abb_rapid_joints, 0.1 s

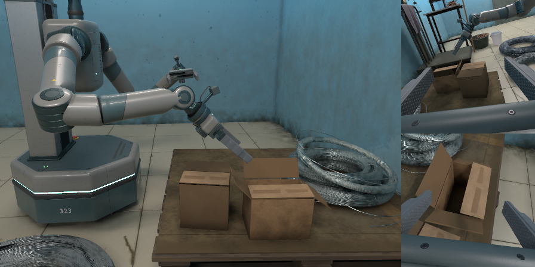R joints 15 67 -16 101 -124 48 18, 671 -554 439, 74 5 -67, 5 -100 -3, 128. L joints 20 24 -1 115 106 -81 127, 516 108 585, 5 -100 -9, -99 -4 -11, 128. Torso joints 246. Camera 455 -1464 772, 9 95 -29, 100 -9 0
T_ROB_R: MoveAbsJ [15.4,66.7,-15.6,100.5,-123.8,48.4,17.9], vmax, fine, tool0;
T_ROB_R: g_MoveTo 128.0;
T_ROB_L: MoveAbsJ [20.4,24.1,-0.8,114.5,106.4,-80.8,127.3], vmax, fine, tool0;
T_ROB_L: g_MoveTo 128.0;
Set_torso [245.7];

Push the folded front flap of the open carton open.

T_ROB_R: MoveAbsJ [32.6,57.6,-25.3,91.1,-131.1,64.3,15.1], vmax, fine, tool0;
T_ROB_L: MoveAbsJ [20.4,24.1,-0.8,114.5,106.4,-80.9,127.3], vmax, fine, tool0;
